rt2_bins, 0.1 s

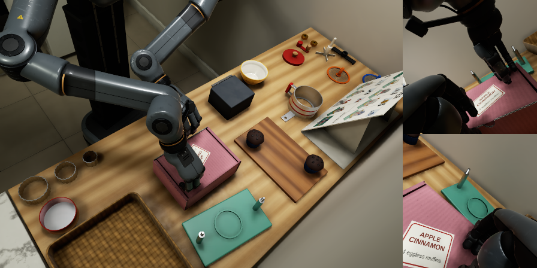R 634 -319 94, -19 7 -98, 98 -9 -20, 25, tips 17 26 124, 25 66 125, 6 67 124, -14 68 121. L 545 -226 106, 37 -2 -93, -93 -5 -37, 17, tips 16 -30 124, 25 -63 124, 6 -63 125, -14 -63 121. Base. Camera 819 -636 819, -26 51 -82, 78 62 13

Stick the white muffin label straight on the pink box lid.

0 128 128 128 128 128 128 186 128 128 128 128 128 128 128 128 128 128 128 128 124 128 127 129 130 134 210 128 128 128 128 128 128 128 128 128 128 128 128 128 128 128
